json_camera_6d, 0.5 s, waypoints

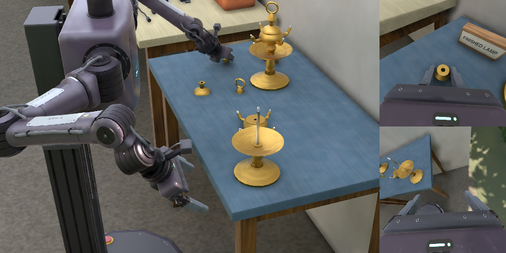R 11 140 1338, 60 39 70, 27 73 -63, 110. L 155 -295 2446, 45 14 88, 85 26 -47, 39. Base. Camera 1910, -4 -84 -54
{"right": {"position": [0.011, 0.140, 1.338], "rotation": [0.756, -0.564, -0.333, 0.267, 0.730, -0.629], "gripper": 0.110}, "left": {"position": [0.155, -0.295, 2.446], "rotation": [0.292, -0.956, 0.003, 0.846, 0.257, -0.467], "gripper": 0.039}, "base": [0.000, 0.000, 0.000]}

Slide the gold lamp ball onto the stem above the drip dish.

{"right": {"position": [0.011, 0.141, 1.338], "rotation": [0.756, -0.564, -0.333, 0.267, 0.730, -0.629], "gripper": 0.110}, "left": {"position": [0.166, -0.267, 2.260], "rotation": [0.492, -0.853, -0.176, 0.518, 0.449, -0.728], "gripper": 0.026}, "base": [0.000, 0.000, 0.000]}
